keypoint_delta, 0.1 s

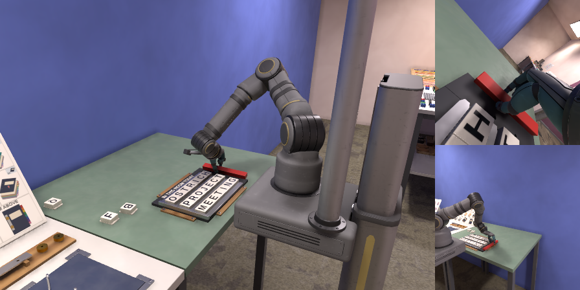R 20 557 1226, 12 97 23, 43 -26 87, 12, tips 13 21 105, 13 56 106, 6 36 62. Base. Camera 587, 1 35 93, 100 -3 0

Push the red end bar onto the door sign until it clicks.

R500497500505497510495504489t501518494i503480492m500500497 B500500500
